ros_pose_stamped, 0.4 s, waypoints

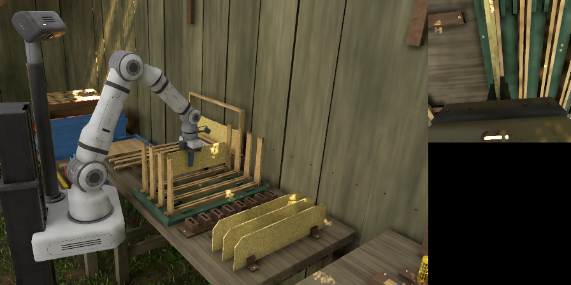R 492 178 98, 0 0 -100, 28 -96 0, 2. Base. Camera 65 -1247 748, 33 88 -34, 94 -34 3
pose: {position: {x: 0.4922, y: 0.1781, z: 0.0979}, orientation: {x: 0.990, y: 0.140, z: 0.001, w: 0.001}}
gripper: {position: 0.0024}
base: {forward: 0.0000, left: 0.0000, turn_left: 0.000}

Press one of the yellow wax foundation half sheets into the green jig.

pose: {position: {x: 0.4917, y: 0.1785, z: 0.0840}, orientation: {x: 0.990, y: 0.140, z: 0.002, w: 0.000}}
gripper: {position: 0.0003}
